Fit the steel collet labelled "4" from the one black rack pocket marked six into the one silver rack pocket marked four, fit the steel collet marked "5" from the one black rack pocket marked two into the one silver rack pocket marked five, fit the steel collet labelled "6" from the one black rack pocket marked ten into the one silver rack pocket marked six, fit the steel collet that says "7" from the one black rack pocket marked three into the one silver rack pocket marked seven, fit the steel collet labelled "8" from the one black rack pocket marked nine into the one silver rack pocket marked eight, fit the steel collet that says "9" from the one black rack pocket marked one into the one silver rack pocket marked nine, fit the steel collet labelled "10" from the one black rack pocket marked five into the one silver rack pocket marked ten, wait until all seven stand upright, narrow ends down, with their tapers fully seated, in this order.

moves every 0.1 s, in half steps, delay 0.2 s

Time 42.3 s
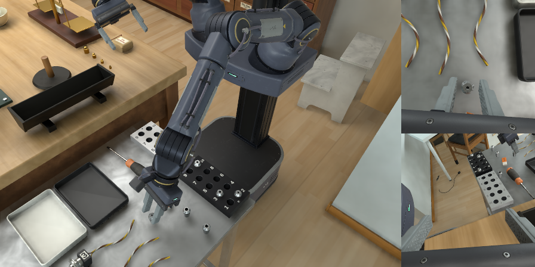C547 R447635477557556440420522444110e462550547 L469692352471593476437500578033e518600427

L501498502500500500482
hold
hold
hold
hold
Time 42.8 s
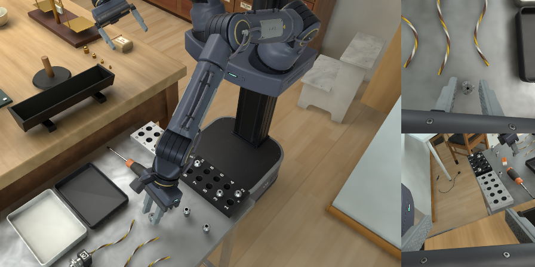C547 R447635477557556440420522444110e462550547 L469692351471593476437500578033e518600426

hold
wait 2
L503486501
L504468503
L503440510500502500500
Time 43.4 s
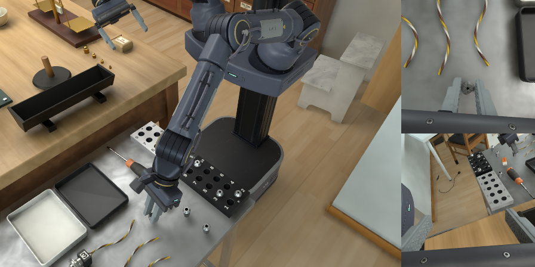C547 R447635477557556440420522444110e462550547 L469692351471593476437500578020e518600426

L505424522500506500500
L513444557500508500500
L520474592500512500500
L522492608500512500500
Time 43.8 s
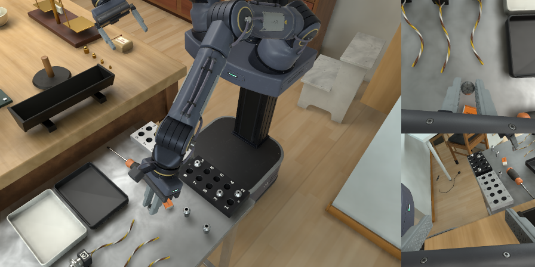C547 R447635477557556440420522444110e462550547 L469681354470593477438500579020e520591429

L522496613502512499500
L522498611502514499500
L523500610500514500500
L523500610500512500500
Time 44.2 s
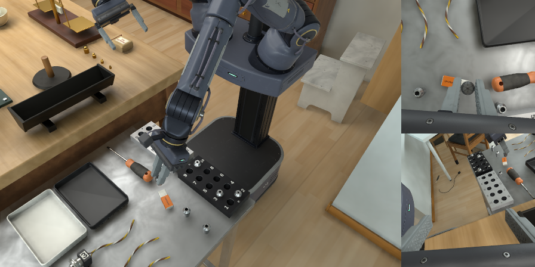C547 R448635477557556440420522444110e462550547 L473678375468592479445500584020e523574440

L523500610502512499500
L523504601502512499500
L521508589500510500500
L513516561500506500500
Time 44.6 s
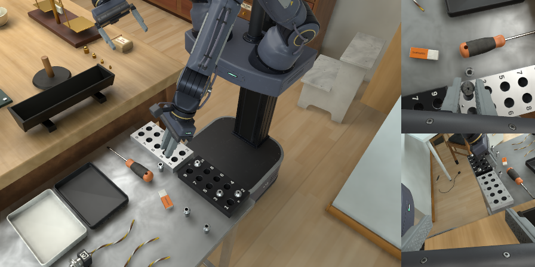C547 R447635477557556440420522444110e462550547 L478678399466592482454500589020e528563448

L507520530500504500500
L504514512
hold
L503500501
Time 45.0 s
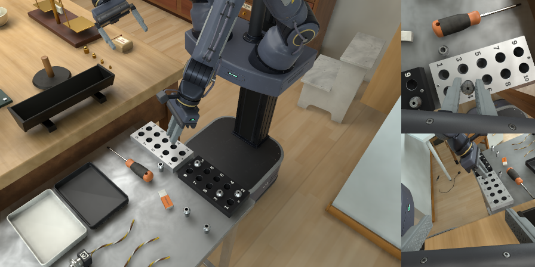C547 R447635477557556440420522444110e462550547 L480682413466593484459500591020e530560449

hold
hold
L502506499
L502514499
L502524499
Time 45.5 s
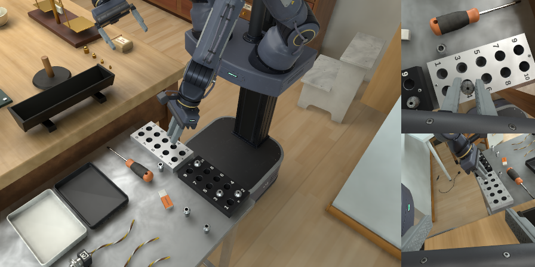C547 R447635477557556440420522444110e462550547 L480682413465593484459500591020e531560449

L502530499
L503530501
L503522501
L503514501
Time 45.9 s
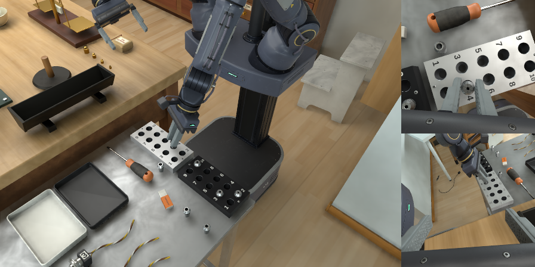C547 R447635477557556440420522444110e462550547 L480688413466593484459500591020e529564445

L503508501500500500514
L502502499500500500507
hold
hold
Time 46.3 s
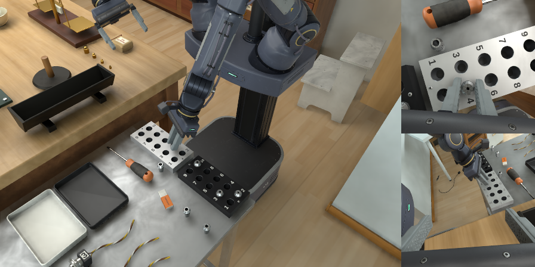C547 R447635477557556440420522444110e462550547 L480691413465592484459500591020e529566441

hold
hold
hold
hold
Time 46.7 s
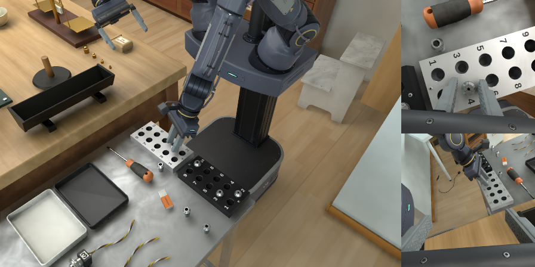C547 R447635477557556440420522444110e462550547 L480692413466593484459500591027e529566441

L503486501
L504470500500498500500
L517452489502492499500
L530442472502486499505
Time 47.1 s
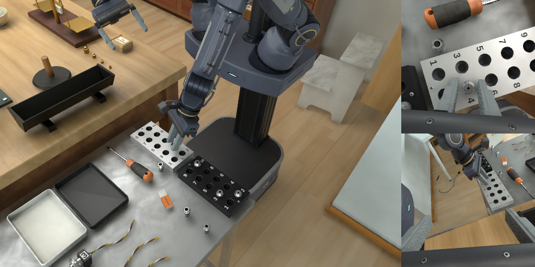C547 R447635477557556440420522444110e462550547 L481690413466593484459500591027e529566442

L554456448501480497500
L572482431501476497500
L580496425501476497500
L582498424502476499500
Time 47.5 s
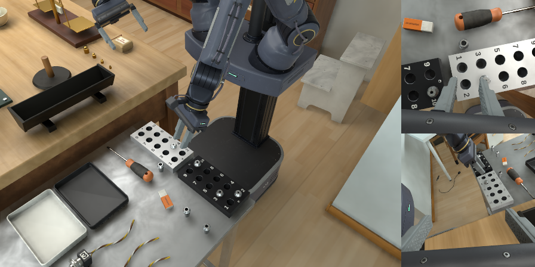C547 R447635477557556440420522444110e462550547 L489680405469593481448500585032e532559449

L582498424502476499500
L582500424501476497500
L581500427501476497500
L579500428501476497500
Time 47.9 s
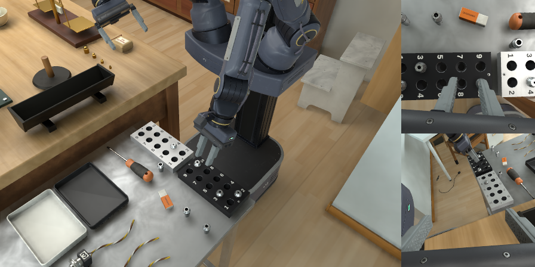C547 R448635477557556440420522444110e462550547 L507680388474594477433500575032e539559441

L574502430502476499500e519514464
L565506440502480499500
L548512458500486500500
L527516479499492498500
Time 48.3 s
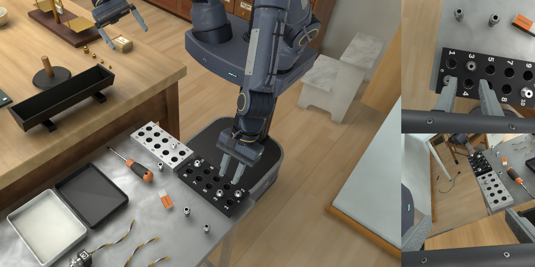C547 R448635477557556440420522444110e462550547 L523681372479594474421499561032e544561434

L511510492
hold
hold
hold
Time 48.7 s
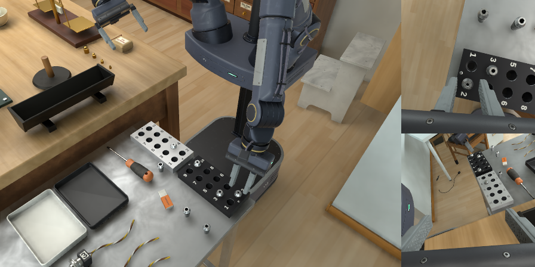C547 R448635477557556440420522444110e462550547 L528683368482595473418500557032e545564429

L501510502
L499522503
L499530503
L501532502
L501524502
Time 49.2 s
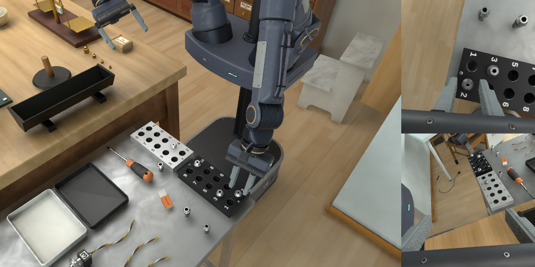C547 R448635477557556440420522444110e462550547 L528686368482595473418500557032e545565428

L500514500
L500506500
hold
hold
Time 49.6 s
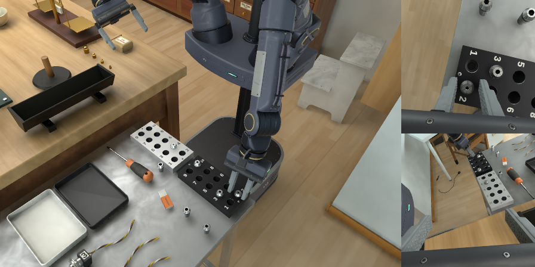C547 R448635477557556440420522444110e462550547 L528691368482595473418500557032e545569424

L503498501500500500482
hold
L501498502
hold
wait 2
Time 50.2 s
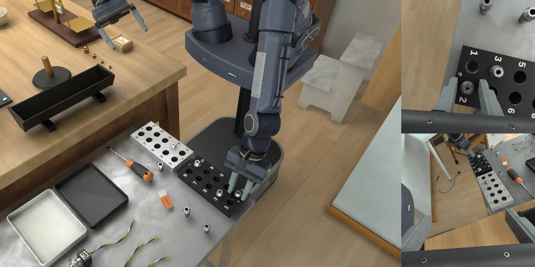C547 R448635477557556440420522444110e462550547 L528691368482595473418500557024e545569424

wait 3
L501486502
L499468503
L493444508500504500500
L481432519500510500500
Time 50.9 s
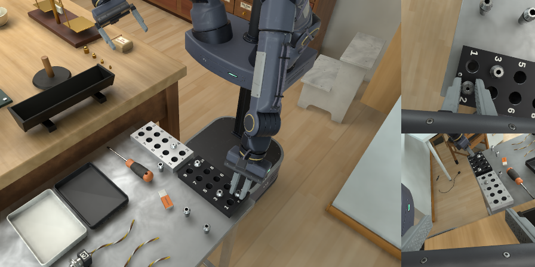C547 R448635477557556440420522444110e462550547 L528690368482595473418500558020e545568425

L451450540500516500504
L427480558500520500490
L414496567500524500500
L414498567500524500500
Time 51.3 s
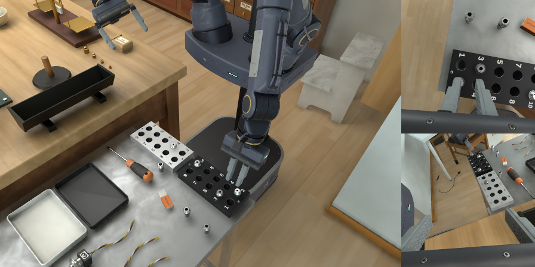C547 R448635477557556440420522444110e462550547 L522679372479595475422500563021e543561434

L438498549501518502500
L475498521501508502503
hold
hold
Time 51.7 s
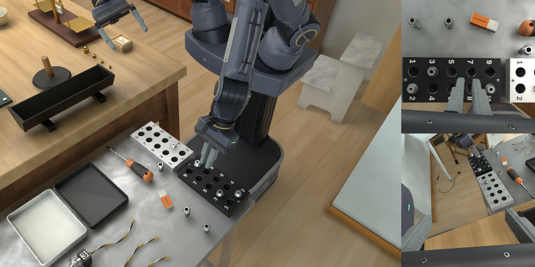C547 R447635477557556440420522444110e462550546 L505678385476595478434500575011e537560442

hold
L509500495500498500518
L518502488500496500500
L535506476500490500500
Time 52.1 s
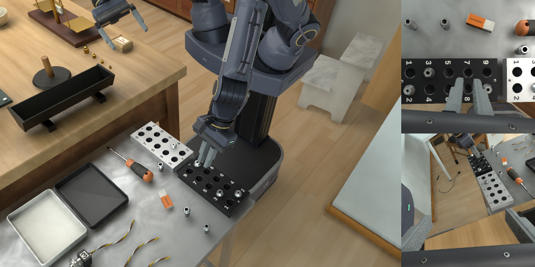C547 R448635477557556440420522444110e462550547 L504678385475595479434500575014e537560442

L549508464500486500500
L564512454500482500500
L570512448498478501500
L567512452498480501500
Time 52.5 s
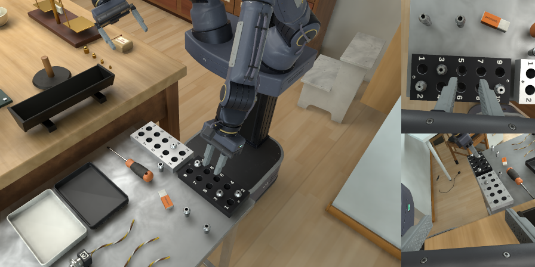C547 R447635477557556440420522444110e462550547 L511680380477595477429500571032e539561438

L556508461500484500500
L539506472500488500500
L524504482
L511500494499498498500
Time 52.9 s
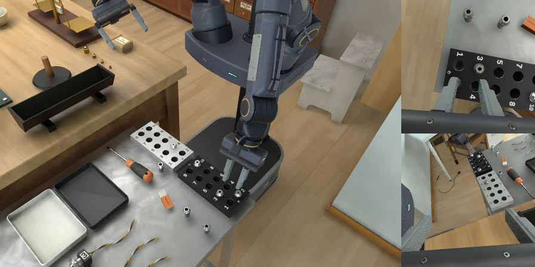C547 R448635477557556440420522444110e462550547 L525682370480594474420500560032e544563431

L504498500
hold
hold
L503512501
